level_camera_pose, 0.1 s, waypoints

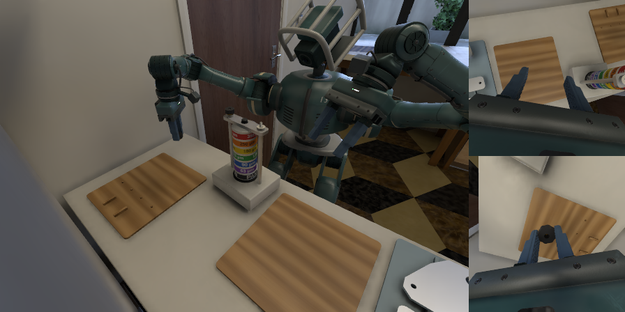R -200 359 625, 0 100 0, -12 0 -99, 27. L 178 252 384, -53 81 -23, -40 0 92, 63. Base. Camera 573, -3 59 81, 100 4 0
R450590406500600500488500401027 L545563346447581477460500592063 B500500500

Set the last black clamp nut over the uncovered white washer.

R457586405501600500505499400016 L545563346447582476459500591063
